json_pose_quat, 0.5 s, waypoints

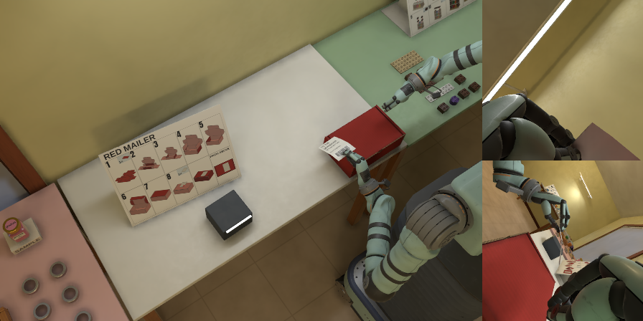R 485 -95 916, 22 43 -88, -14 90 40, 0, tips 12 37 104, 17 45 105, 3 42 105. L 409 153 938, 98 5 -21, -21 -4 -98, 0, tips 14 -33 104, 18 -42 105, 4 -42 105. Base. Camera -116 890 2404, 42 -26 -87, -54 -84 -1
{"right": {"position": [0.485, -0.095, 0.916], "rotation": [0.123, -0.043, 0.968, 0.214], "gripper": 0.000, "thumb": [0.012, 0.037, 0.104], "index": [0.017, 0.045, 0.105], "middle": [0.003, 0.042, 0.105]}, "left": {"position": [0.409, 0.153, 0.938], "rotation": [0.448, -0.572, 0.529, -0.440], "gripper": 0.000, "thumb": [0.014, -0.033, 0.104], "index": [0.018, -0.042, 0.105], "middle": [0.004, -0.042, 0.105]}, "base": [0.000, 0.000, 0.000]}

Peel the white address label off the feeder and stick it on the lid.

{"right": {"thumb": [0.013, 0.040, 0.104], "index": [0.018, 0.044, 0.105], "middle": [0.003, 0.041, 0.104]}, "left": {"position": [0.419, 0.025, 0.916], "rotation": [0.443, -0.565, 0.520, -0.464], "thumb": [0.015, -0.046, 0.100], "index": [0.017, -0.033, 0.102], "middle": [0.004, -0.037, 0.103]}}
